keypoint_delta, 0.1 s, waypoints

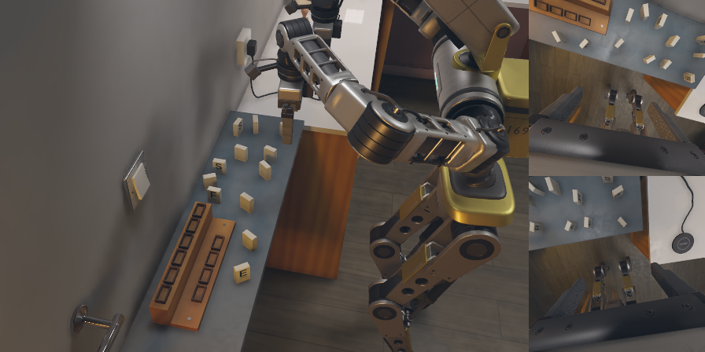R 147 701 1182, 0 100 0, 16 0 99, 110. L 62 699 925, 0 100 0, 16 0 99, 110. Camera 983, 0 68 73, 100 -1 0

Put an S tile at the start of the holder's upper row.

R511500521492500501507500499 L496500527507500499492500502
